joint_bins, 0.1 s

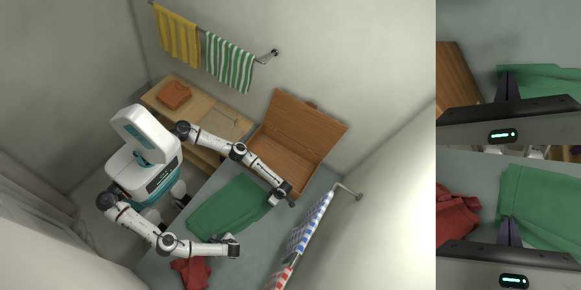R joints 83 -2 -108 38 -61 94 -138, 471 -33 827, -47 5 -88, 8 100 1, 2. L joints 77 25 -76 31 76 -88 1, 611 349 824, -8 1 -100, -8 -100 0, 2. Torso joints 355. Base. Camera 608 -275 2303, -28 43 -86, 80 60 5

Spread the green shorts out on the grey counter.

128 128 128 128 128 128 128 80 128 129 128 130 128 128 129 81 128 128 128 128
